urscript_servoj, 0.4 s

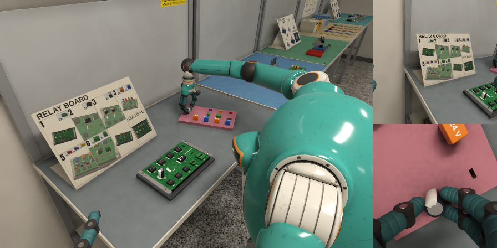R joints 71 59 -54 56 82 -89 -61, 569 -416 42, -1 2 -100, 31 95 2, 16, tips 0 -19 146, 12 14 146, -12 14 147. L joints 7 46 63 107 -65 86 -123, 349 479 326, 76 -64 -7, -64 -77 6, 126, tips 0 75 145, 12 -74 147, -12 -74 147. Torso joints 480. Base. Camera 61 555 664, 40 -74 -55, -88 -47 -1
servoj([1.2316, 1.0272, -0.9455, 0.9840, 1.4324, -1.5465, -1.0714]) # right
rq_move(223) # right
set_thumb([0.000, -0.019, 0.146]) # right
set_index([0.012, 0.014, 0.146]) # right
set_middle([-0.012, 0.014, 0.147]) # right
servoj([0.1150, 0.8085, 1.1032, 1.8614, -1.1405, 1.4981, -2.1514]) # left
rq_move(0) # left
set_thumb([0.000, 0.075, 0.145]) # left
set_index([0.012, -0.074, 0.147]) # left
set_middle([-0.012, -0.074, 0.147]) # left
set_torso([0.480])
set_base([0.000, 0.000, 0.0000])

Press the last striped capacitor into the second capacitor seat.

servoj([1.2401, 1.0345, -0.9418, 0.9920, 1.4348, -1.5602, -1.0673]) # right
rq_move(255) # right
set_thumb([0.000, -0.012, 0.143]) # right
set_index([0.012, 0.008, 0.145]) # right
set_middle([-0.012, 0.009, 0.144]) # right
